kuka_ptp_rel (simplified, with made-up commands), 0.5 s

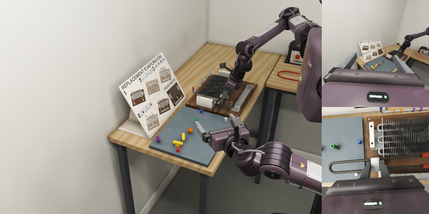R joints 76 86 -98 126 -56 -32 -41, 408 -357 112, 37 -12 -92, -31 -95 0, 25. L joints -19 59 38 114 -53 44 -124, 456 274 404, 44 -90 -7, -90 -44 -2, 110. Torso joints 879. Base. Camera 467 1141 1045, 15 -82 -56, -99 -15 -5

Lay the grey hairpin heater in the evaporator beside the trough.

R: PTP_REL {A1 -0.65, A2 17.52, A3 -4.99, A4 -4.07, A5 12.95, A6 8.91, A7 -20.83}
R: GRIP(0.0)
L: PTP_REL {A1 0.09, A2 0.11, A3 -0.32, A4 -0.16, A5 0.16, A6 -0.01, A7 -0.08}
